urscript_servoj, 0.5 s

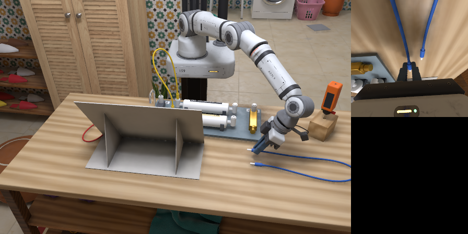R joints -31 75 39 -23 85 -48, 691 280 846, -5 -48 -88, 100 -9 -1, 11. Torso joints 521. Base. Camera 1548 103 1597, -80 -11 -58, -11 99 -3
servoj([-0.5422, 1.3084, 0.6837, -0.3951, 1.4757, -0.8417])
rq_move(229)
set_torso([0.521])
set_base([0.000, 0.000, 0.0000])

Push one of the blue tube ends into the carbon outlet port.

servoj([-0.4496, 1.0459, 0.9533, -0.2857, 1.4971, -1.0489])
rq_move(254)
set_base([0.000, 0.000, 0.0001])
